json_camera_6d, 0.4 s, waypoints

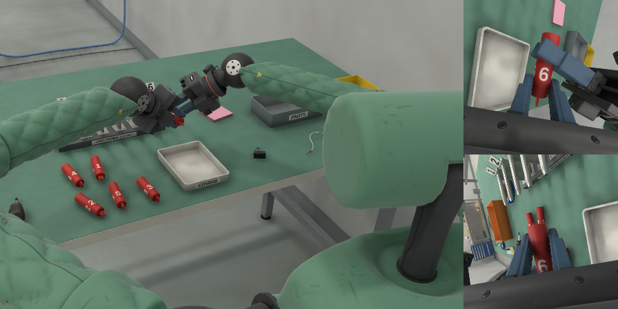R -159 -106 1535, -84 48 24, 49 50 71, 23. L -137 -89 1501, 41 18 90, 62 -77 -13, 23. Camera 911, 8 -84 -54
{"right": {"position": [-0.159, -0.106, 1.535], "rotation": [-0.223, -0.719, 0.658, 0.490, 0.501, 0.714], "gripper": 0.023}, "left": {"position": [-0.137, -0.089, 1.501], "rotation": [-0.670, -0.607, 0.427, 0.620, -0.774, -0.128], "gripper": 0.023}}

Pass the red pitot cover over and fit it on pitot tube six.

{"right": {"position": [-0.159, -0.105, 1.535], "rotation": [-0.223, -0.720, 0.657, 0.489, 0.501, 0.715], "gripper": 0.001}, "left": {"position": [-0.137, -0.089, 1.501], "rotation": [-0.671, -0.606, 0.428, 0.619, -0.775, -0.128], "gripper": 0.042}}
